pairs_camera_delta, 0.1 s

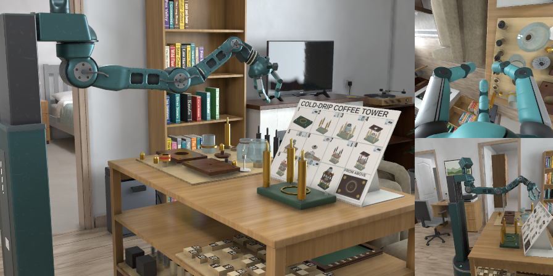R 239 -159 1968, 34 89 30, -94 35 3, 36, tips 0 -27 153, 23 13 152, -23 13 152. Base. Camera 1273, -1 -98 -18

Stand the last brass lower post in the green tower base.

position x=-28 y=+4 z=+68 rotation rx=+0.5 ry=-8.2 rz=-2.4 grip=-1 index index_x=+0 index_y=+1 index_z=+0 middle middle_x=+0 middle_y=+0 middle_z=+0
